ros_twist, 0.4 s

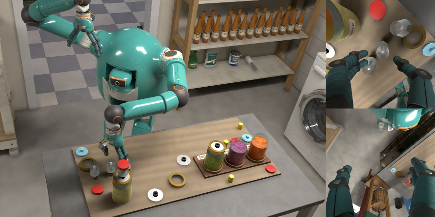R 282 -115 398, 0 0 -100, 0 100 0, 126, tips 0 -75 146, 12 74 147, -12 74 147. L 583 177 117, -1 0 -100, -28 -96 0, 56, tips 0 37 146, 12 -36 146, -12 -36 146. Base. Camera 1560 622 1259, -75 -20 -63, -34 94 10

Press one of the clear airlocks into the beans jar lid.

right_twist: {linear: {x: 0.000, y: 0.000, z: 0.000}, angular: {x: 0.00, y: 0.00, z: 0.00}}
right_gripper: {position: 0.126}
right_thumb: {thumb_x: 0.000, thumb_y: 0.000, thumb_z: 0.000}
right_index: {index_x: 0.000, index_y: 0.000, index_z: 0.000}
right_middle: {middle_x: 0.000, middle_y: 0.000, middle_z: 0.000}
left_twist: {linear: {x: 0.009, y: -0.014, z: -0.010}, angular: {x: 0.00, y: 0.01, z: 0.01}}
left_gripper: {position: 0.056}
left_thumb: {thumb_x: 0.000, thumb_y: 0.000, thumb_z: 0.000}
left_index: {index_x: 0.000, index_y: 0.000, index_z: 0.000}
left_middle: {middle_x: 0.000, middle_y: 0.000, middle_z: 0.000}
cmd_vel: {linear: {x: 0.000, y: 0.000}, angular: {z: 0.000}}
